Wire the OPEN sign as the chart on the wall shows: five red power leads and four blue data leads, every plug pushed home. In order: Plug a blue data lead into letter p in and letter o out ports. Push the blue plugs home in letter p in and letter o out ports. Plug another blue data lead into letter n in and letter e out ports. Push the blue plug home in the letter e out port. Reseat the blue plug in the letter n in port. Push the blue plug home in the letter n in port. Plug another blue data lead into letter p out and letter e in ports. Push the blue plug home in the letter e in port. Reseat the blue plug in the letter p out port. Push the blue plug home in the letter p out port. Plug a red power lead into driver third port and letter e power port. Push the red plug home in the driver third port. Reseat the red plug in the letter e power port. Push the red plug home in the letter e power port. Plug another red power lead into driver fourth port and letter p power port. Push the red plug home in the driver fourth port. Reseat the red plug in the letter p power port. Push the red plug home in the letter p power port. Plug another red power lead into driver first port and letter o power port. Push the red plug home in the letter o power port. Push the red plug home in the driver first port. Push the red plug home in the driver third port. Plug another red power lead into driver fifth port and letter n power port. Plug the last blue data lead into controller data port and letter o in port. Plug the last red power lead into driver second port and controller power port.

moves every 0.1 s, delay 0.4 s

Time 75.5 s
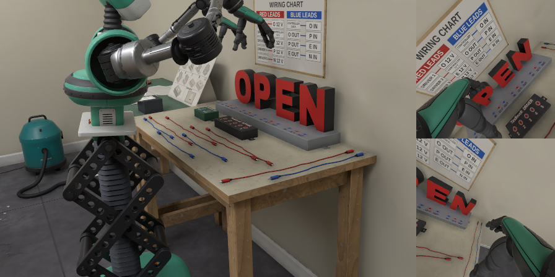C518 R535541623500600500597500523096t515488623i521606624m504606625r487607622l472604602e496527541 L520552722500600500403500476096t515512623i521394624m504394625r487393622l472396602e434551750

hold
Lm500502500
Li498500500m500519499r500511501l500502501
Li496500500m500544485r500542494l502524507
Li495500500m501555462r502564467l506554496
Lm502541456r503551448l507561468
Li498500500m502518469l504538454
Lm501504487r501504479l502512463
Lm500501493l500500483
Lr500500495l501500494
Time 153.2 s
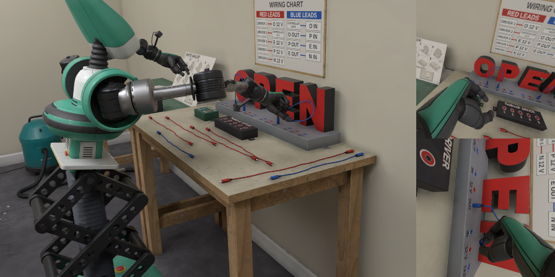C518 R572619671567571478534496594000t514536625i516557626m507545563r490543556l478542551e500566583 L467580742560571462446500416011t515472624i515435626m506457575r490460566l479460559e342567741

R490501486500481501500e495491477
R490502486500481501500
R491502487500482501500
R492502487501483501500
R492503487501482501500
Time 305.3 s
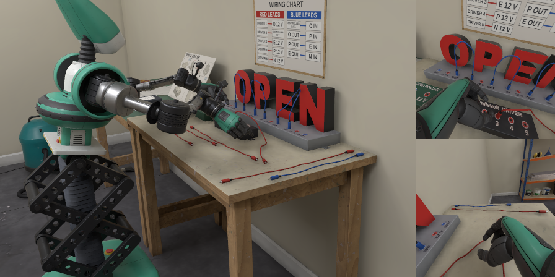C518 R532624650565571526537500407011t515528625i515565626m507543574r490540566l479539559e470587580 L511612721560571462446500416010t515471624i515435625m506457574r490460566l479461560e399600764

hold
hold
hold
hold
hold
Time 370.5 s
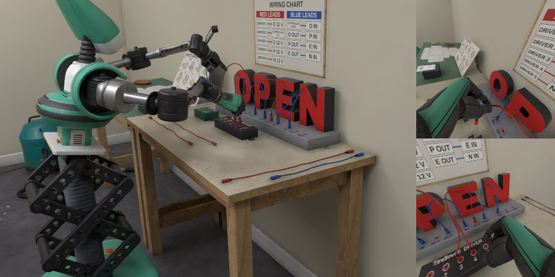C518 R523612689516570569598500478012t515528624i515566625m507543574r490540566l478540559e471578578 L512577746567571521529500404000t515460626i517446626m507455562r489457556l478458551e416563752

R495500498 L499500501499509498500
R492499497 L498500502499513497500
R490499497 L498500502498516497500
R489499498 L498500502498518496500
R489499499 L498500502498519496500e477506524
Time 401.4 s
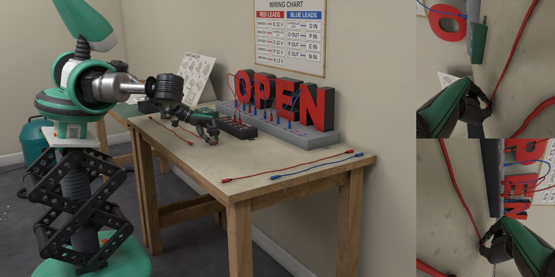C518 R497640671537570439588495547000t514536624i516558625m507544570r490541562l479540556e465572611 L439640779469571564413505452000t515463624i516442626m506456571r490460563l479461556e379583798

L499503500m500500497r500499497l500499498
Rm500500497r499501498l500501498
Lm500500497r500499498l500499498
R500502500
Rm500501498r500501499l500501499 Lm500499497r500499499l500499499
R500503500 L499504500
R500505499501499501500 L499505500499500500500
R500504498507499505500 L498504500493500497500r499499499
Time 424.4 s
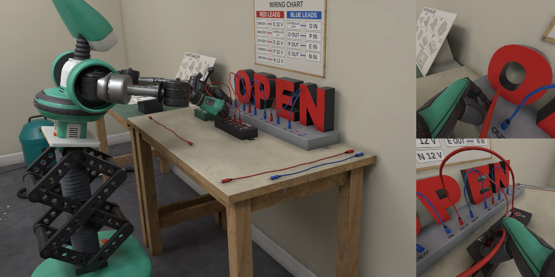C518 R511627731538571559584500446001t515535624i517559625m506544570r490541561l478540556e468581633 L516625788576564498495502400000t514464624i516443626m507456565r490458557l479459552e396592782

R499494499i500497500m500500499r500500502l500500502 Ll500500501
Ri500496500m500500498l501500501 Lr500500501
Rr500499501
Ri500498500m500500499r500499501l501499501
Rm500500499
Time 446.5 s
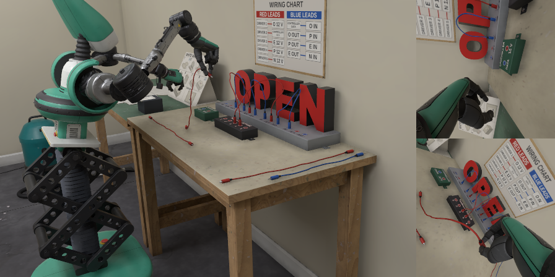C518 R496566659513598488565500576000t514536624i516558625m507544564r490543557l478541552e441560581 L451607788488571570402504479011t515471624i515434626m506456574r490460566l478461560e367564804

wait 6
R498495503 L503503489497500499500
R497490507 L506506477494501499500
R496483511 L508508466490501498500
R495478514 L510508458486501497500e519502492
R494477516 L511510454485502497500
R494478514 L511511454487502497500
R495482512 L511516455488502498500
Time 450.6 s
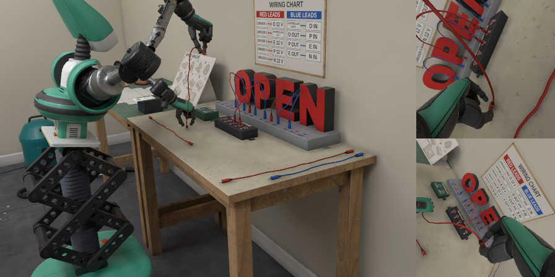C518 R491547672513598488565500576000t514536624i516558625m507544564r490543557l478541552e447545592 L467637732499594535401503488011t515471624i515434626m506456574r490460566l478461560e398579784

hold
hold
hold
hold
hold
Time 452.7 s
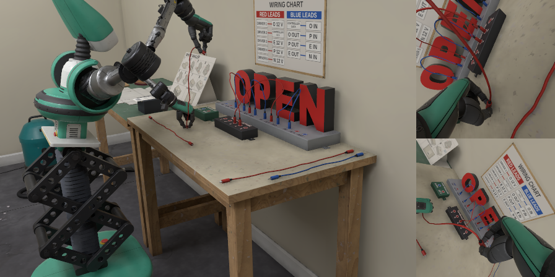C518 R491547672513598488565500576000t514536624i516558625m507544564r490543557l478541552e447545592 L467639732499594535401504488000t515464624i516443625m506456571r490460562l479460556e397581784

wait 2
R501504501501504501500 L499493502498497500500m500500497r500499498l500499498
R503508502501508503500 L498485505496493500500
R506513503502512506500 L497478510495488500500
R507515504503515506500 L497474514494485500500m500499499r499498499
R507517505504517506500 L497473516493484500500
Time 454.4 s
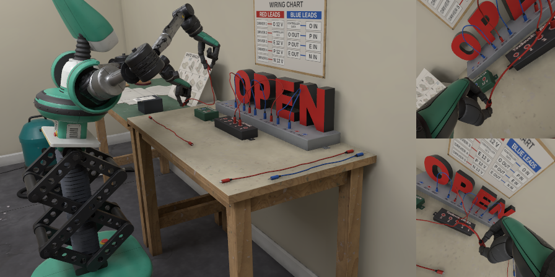C518 R497564677492600503595507530000t514536624i516558625m507544564r490543557l478541552e450547594 L463614748492599509421499439001t515464624i516442626m506455563r489457556l478458551e390574792

R502516508507517501500 L500481523495483496500e492484505
R501517509507517501500 L502482523495484495500e493490504
R501517510507517500500 L504482524495484495500
R500517511508516500500 L507483524495484494500
R499518512508516500500 L509485524496484493500
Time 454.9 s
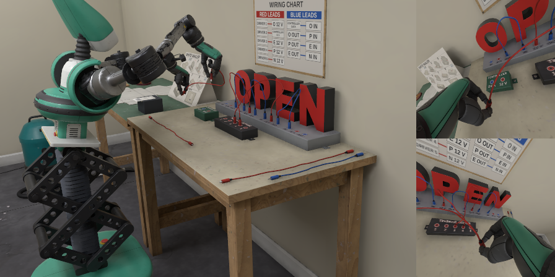C518 R499573682491598518600509499000t514536624i516558625m507544564r490543557l478541552e451548595 L463603760499600496443496418001t515464624i516442626m506455563r489457556l478458551e385570795

R498518514509516498500 L513488523496485492500
R498518516510515497500 L517490522496486490500
R497518520511514496500e506499510 L523494522498487488500
R497519523512513494500e507498513 L528497520499488487500
R497520525513510491500e508501514 L532502517500490485500
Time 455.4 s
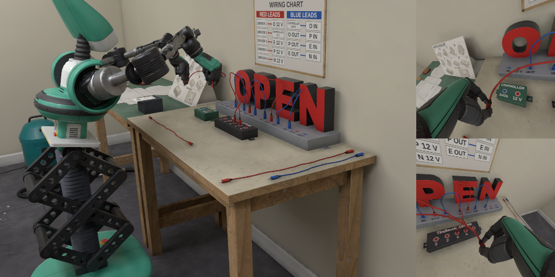C518 R499583688498594534594513470000t514536624i516558625m507544564r490543557l478541552e454549598 L466594772512599488470492405001t515464624i516442626m506455563r489457556l478458551e382567797

R498521527513507489500 L536507514501493483500
R499522529513505488500t500506498i501493498m500500501r500500501 L538513512503495482500
R501523531513504487500t500508497i501492497m500501500r500499500 L539520509504497481500
R503526532512502487500t501509497i501490497m500501499r500500499l500501499 L538528506505498482500
R505526530510500488500t502511497i502489496e515527526 L535534502505499485500e506513494
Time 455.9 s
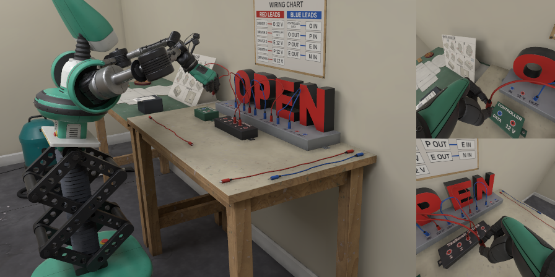C518 R499593700518584551585512450000t514536624i516558625m507544564r490543557l478541552e457550604 L480591783536592488491491401001t515464624i516442626m506455563r489457556l478458551e385568795

R506522523507500492500t502512496i502488495m500500499e512532519 L525532500504500489500e509519491
R507516514505501495500t502514496i502487495m500500499e507526512 L516524498503500494500e506519492
R505508507t501512496i501490496r500501499e503516506 L508515498502500497500
R501504503t501510497i501491497e502511501 L503509498501500498500
R501500501t502506498i501495498
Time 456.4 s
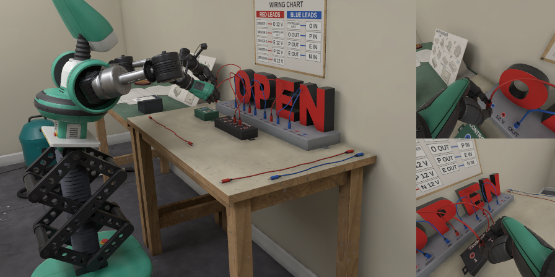C518 R501606717538566565584504446000t514536624i516558625m507545564r490542557l478542551e465557618 L502603789563577497496499400001t515464624i516442626m506455563r489457556l478458551e390577792

Rm500500501r500499501
Rl501499501 L500499501
Rt501506498m500499502
hold
R499500500
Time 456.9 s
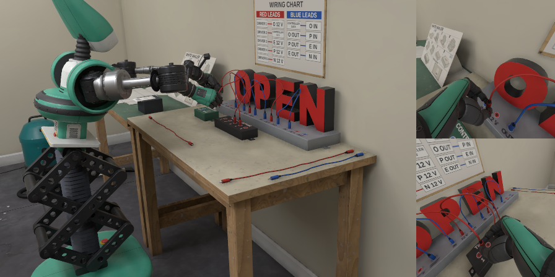C518 R504611722542561567584502446001t514536624i516558625m507545563r490543556l478542551e467566621 L507611788568573499496502400001t515464624i516442626m506455563r489457556l478458551e392582789

hold
R499500500
hold
hold
hold
R500500500
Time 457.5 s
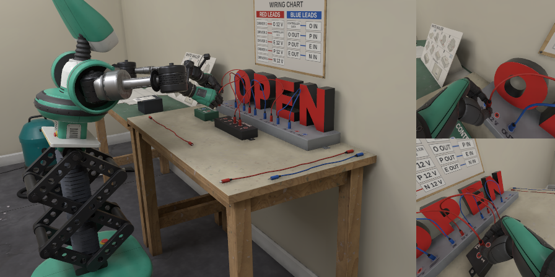C518 R504611722542561567584502446000t514536624i516558625m507544565r490542557l479541552e467566621 L507611788568573499496502400001t515464624i516442626m506455563r489457556l478458551e392582789

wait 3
Lt502488496i503515494
hold
hold
R504504506e501508505 L507504499500500499500
R509510514499499501500e503514512 L516510499
R512519518499499503500e503521516 L522519499501501498500
R512526518499500503500r500500501l500500501e502528517 L522527499
R508523513499500502500t501508498i501493498e500527512 L516522499
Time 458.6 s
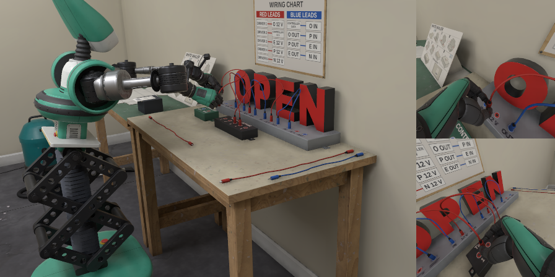C518 R504611722542561567584502446000t514536624i516558625m507544565r490542557l479541552e467566622 L507611788568573499496502400001t515465624i517443625m506455563r489457556l478458551e392582789

R503518506t501510497i501491497m500501499r500501499l500501500e499523505 L506517499500500499500
R500510501t501508498i501492498m500501498l500501499e499517501 L501510500
R499505500t501505499i501494499m500500499e499511499 L500505500
Re499506499
Rm500500501r500499501l501499501
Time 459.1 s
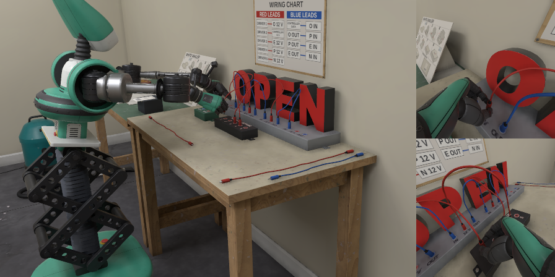C518 R509621730539564566584505446000t514536624i516558625m507544565r490542558l478541553e468577629 L517621788569572499495503400001t515465624i517443625m506455563r489457556l478458551e399586781

hold
R500500500
Lt502486496i501513495
R501501500500500499500 L500501500499500500500
R502501499499500498500 L499502501497500501500
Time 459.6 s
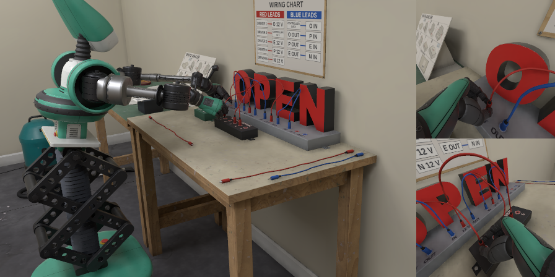C518 R509625730539564566584504447001t514536624i516558626m507545564r490543557l478541552e468583629 L517624788570571499495503400001t515465624i517443625m506455563r489457556l478458551e399587780

R501502499 L499503501
R500503500 L499504501
R499504500 L500504500
R500503500 L500504500
R500502500t501506499i500496499m500500501
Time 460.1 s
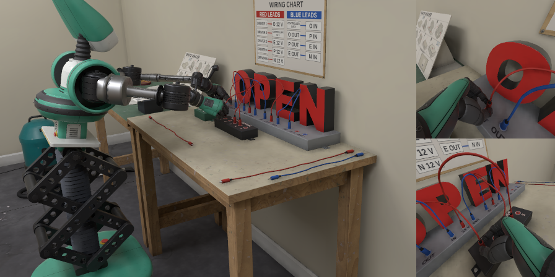C518 R510625730540564566584502446001t514536624i516558626m507545564r490542558l479541553e468583629 L517625788569572497495501400001t515465624i516443625m506455563r489457556l478458551e399588780

Rt501506498i500496498
Rt500500501i500501501m499499510r500498508l500498507
Rt500501501i500499501 L500502500
Ri500499501
Rt500503500i500496500m500500502
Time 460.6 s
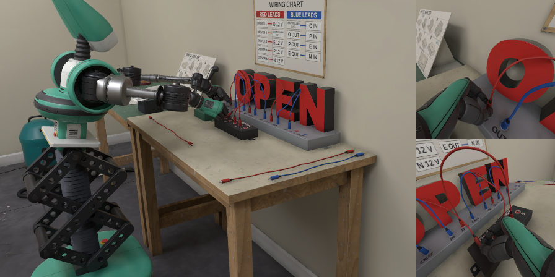C518 R510627730540564566584503446000t515541623i517553624m507545565r490542558l479541553e468584629 L517626788570572497495501400001t516465624i516443625m506455563r489457556l478458551e399588780

Rt501505498i501495498
R501500500t501511496i502490496m500500497r500501498l501501498
Rt501506498i501495498r500500497
Rm500500497r500500497l501500497
Ri500496499m500500497r500500497l500500498 L500500500
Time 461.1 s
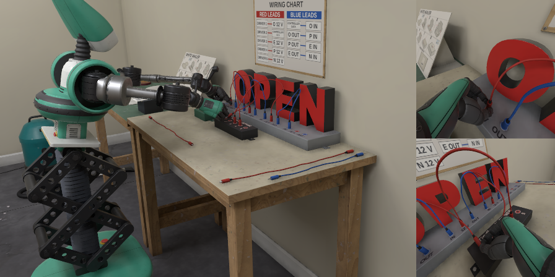C518 R510627730540564566584502446000t515541625i516553626m506544574r490540566l478539559e468584629 L517626788570572497495501400001t516465624i516443625m506455563r489457556l478458551e399588780

Rm500500497l500500498
Rt501504499i501496499r500501498
Rl500501499
hold
hold
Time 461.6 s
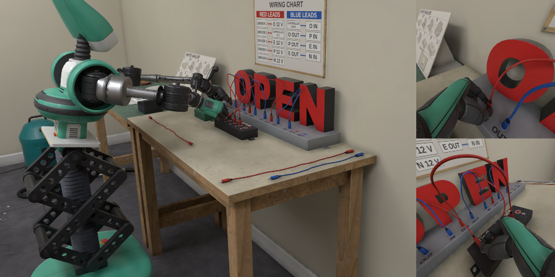C518 R510627730540564566584502446000t515542624i516553626m506544570r490540562l479539556e468584629 L517626788570572497495501400001t516465624i516443625m506455563r489457556l478458551e399588780

hold
Rt500504498 L500502500
R499499501 L501503500
hold
L500503499t499486495
Ri500497499
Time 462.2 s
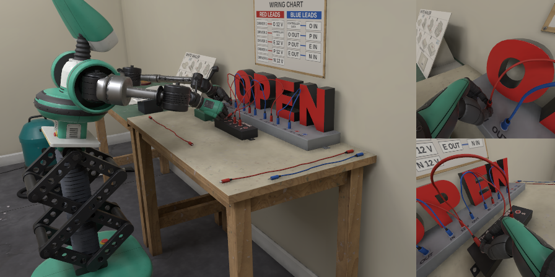C518 R510627730540564566584502446000t515542624i517553626m506544568r490541561l479540555e468584629 L517626788569572497495501400001t516465624i516443625m506455563r489457556l478458551e399588780

hold
L500500500
hold
hold
hold
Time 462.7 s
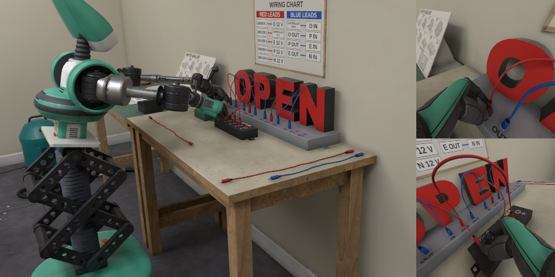C518 R510627730540564566584502446000t515542624i517553626m506544568r490541561l479540555e468584629 L517627788570572497495501400001t516465624i516443625m506455563r489457556l478458551e399588780

Ri501497499
hold
hold
L501502500
L501503500
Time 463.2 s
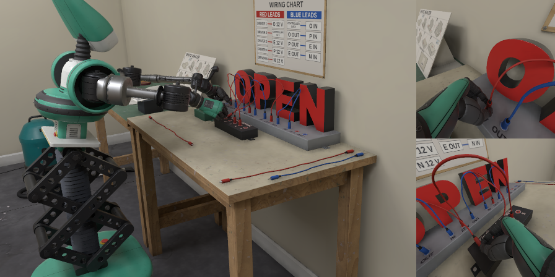C518 R510627730540564566584502446000t515542624i517553626m506544568r490541561l479540555e468584629 L517626788569572497495501400001t516465624i516443625m506455563r489457556l478458551e399588780

hold
hold
hold
Rt500503499
hold
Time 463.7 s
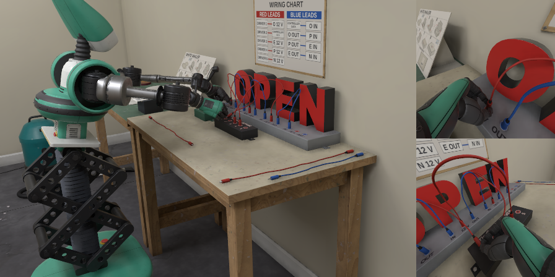C518 R510626730540564566584502446000t515542624i517553626m506544568r490541561l479540555e468584629 L517626788570572497495501400001t516465624i516443625m506455563r489457556l478458551e399588780

hold
L500504500
L500506500
L500507499
L499507499
hold
L499506500
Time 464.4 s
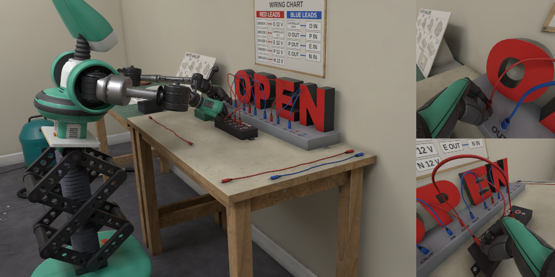C518 R510627730540564566584502446000t515542624i517553626m506544568r490541561l479540555e468584629 L517627788570572497495501400001t516465624i516443625m506455563r489457556l478458551e399589780

L500506501
L501506501
hold
L501506500
hold
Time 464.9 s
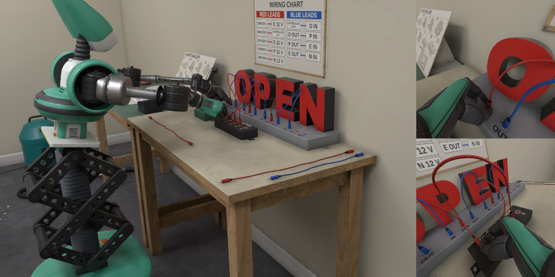C518 R510626730540564566584502446000t515542624i517553626m506544568r490541561l479540555e468584629 L517627788570571497495501400001t516464624i516443625m506455563r489457556l478458551e399589780

Lt497487495
hold
hold
L500506499
L500506498
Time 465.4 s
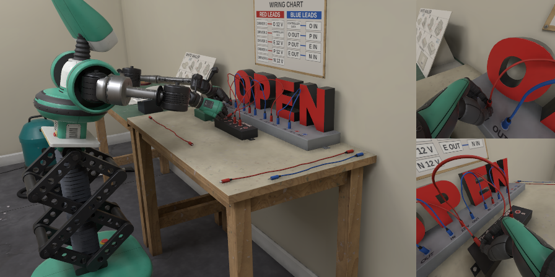C518 R510626730540564566584502446000t515542624i517553626m506544568r490541561l479540555e468584629 L517627788570571497495501400001t517464624i516443625m506455563r489457556l478458551e399589780

L501507499
L501507499
hold
R501501500 L500507499
hold
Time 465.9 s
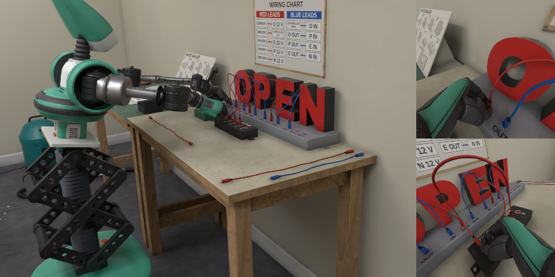C518 R510626730540564566584502446000t515542624i517553626m506544568r490541561l479540555e468584629 L517627788570571497495501400001t516464624i516443625m506455563r489457556l478458551e399589780

hold
L501504500t498490497i502511496
L501501500t500497499i501504499
Lt500501500i500499500
L500501500i500499500
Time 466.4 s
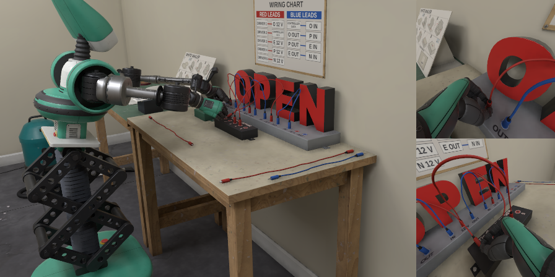C518 R510627730540564566584502446000t515542624i517553626m506544568r490541561l479540555e468584629 L517628788570571497495501400001t516464624i516443625m506455563r489457556l478458551e399589780

L500496500t500501500i499498500
L499491500500499499500t500502500i499498500
L499487500t500502500i499498500
L499487500499500499500i500498500m500500501
L499491500t500501500i500498500m500499503r500501502l500501501
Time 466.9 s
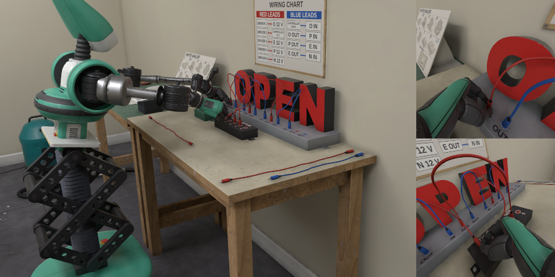C518 R510627730540564566584502446000t515542624i517553626m506544568r490541561l479540555e468584629 L517628788569572497495501400003t515466624i516441626m506455563r489457556l478458551e399589780

L499496500500500499500t500501500i500498500m500501506r500502506l501502506
L500499500m500503506r500502504l501502504
Lm500502506r500502506l501502504
Lm500499503r500501505l501501503
Lt500501501m500499503
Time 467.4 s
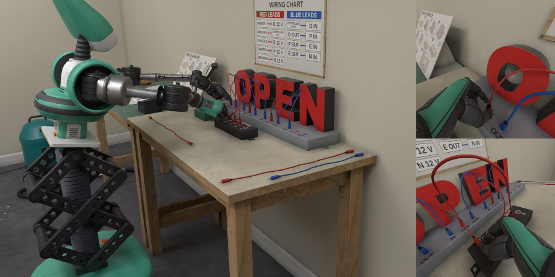C518 R510627730540564566584502446000t515542624i517553626m506544568r490541561l479540555e468584629 L517622788570571497496500400006t515468624i516438625m507455564r490457556l478459551e398588781

hold
Lr500500501l500500501
L501499500t500495500i500505500m500500502r500500501l500499502
L502499500500500501500t500494500
L502499499t500494500i501506500
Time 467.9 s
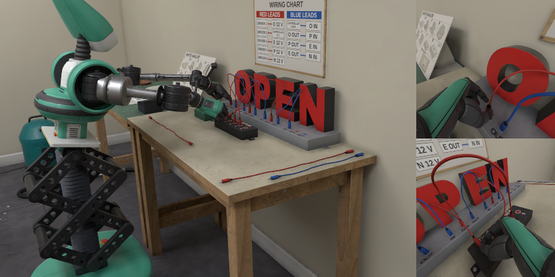C518 R510627730540564566584502446000t515542624i517553626m506544568r490541561l479540555e468584629 L517622788571570497496500400008t515469624i515437626m507456572r490460565l479462558e398588781

L501499500t500494500i501506500
L500499500t500498500i500503500
Lt500494498i500506498m500500499r500500499l500500499
Lt500492497i501507497m500500497r500500497l500500497
Lt500491497i501508497
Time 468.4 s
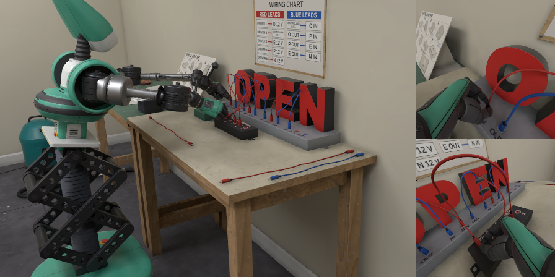C518 R510627730540564566584502446000t515542624i517553626m506544568r490541561l479540555e468584629 L517622788570571497496500400001t515464625i516442626m507456574r490460566l479461560e399587780

Lt500490497i501509497m500500497r500500497l501500497
Lm500500497r500500497l501499498
Lm500500497l501499498
Ri500498499 Lm500500497r500500497l500499498
hold
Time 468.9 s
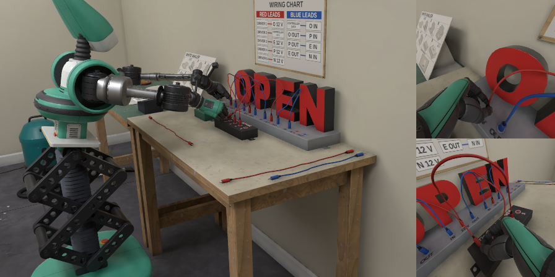C518 R510627730540564566584502446000t515542624i517553626m506544568r490541561l479540555e468584629 L517622788570571497496500400000t515462624i516444625m507456571r490460563l478461557e399587780

Lm500500497r500499497l500500498
L500502500
Rt501503499 L500504500m500500497l500499498
L500506501i502510497r500499499
L500509501t500489496i502511496m500499498r500499499
L500511501t500487496i502513496r500499499l500500499
L500513501t499485495i502514495r500499499
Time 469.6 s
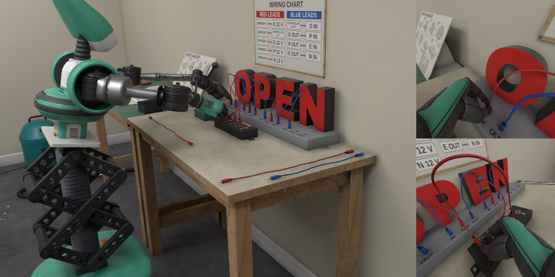C518 R510627730540564566584502446000t514542624i517553625m506544568r490541561l479540555e468584629 L518622788571571497496500400000t515462624i516444626m507456566r490459558l478459553e399588780

L500514501t499483494i502516494m500500499r500499499
L501514500t499484494i502515494e501501499
Lt499487495i502512495m500501500
L501513500t498492497i501507497m500501502r500500501l501500501
Lm500501503r500501503l501501503
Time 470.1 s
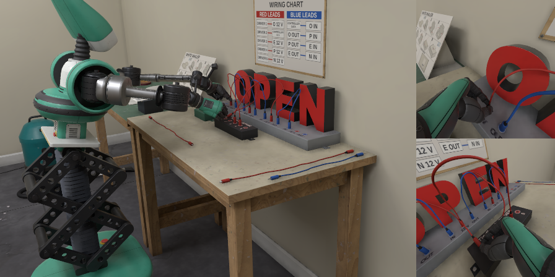C518 R510627730540564566584502446000t515542624i517554625m506544568r490541561l479540555e468584629 L517623788571570497496501400000t517462625i517445626m507455564r490458557l478459551e399588780

Lm500501504
hold
Lr500501502l500500501
hold
hold
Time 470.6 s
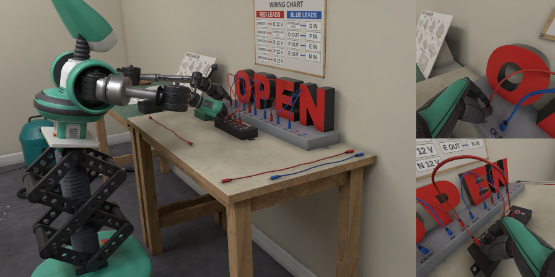C518 R510626730540564566584502446000t515542624i517554625m506544568r490541561l479540555e468584629 L517624788571570497496501400000t517462624i516445625m507456565r490458558l479459553e399588780

hold
Ri500497499
hold
hold
Ri501497499
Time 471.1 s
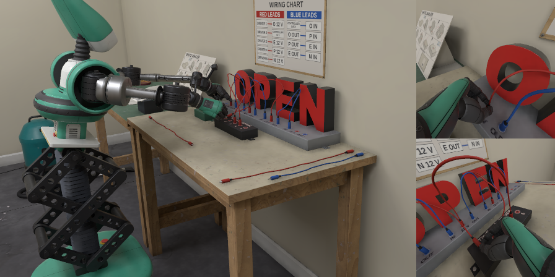C518 R510626730540564566584502446000t515542624i517554625m506544568r490541561l479540555e468584629 L517624788571570497496501400000t517462624i516445625m507457568r490459561l478460554e399588780

hold
hold
hold
hold
hold
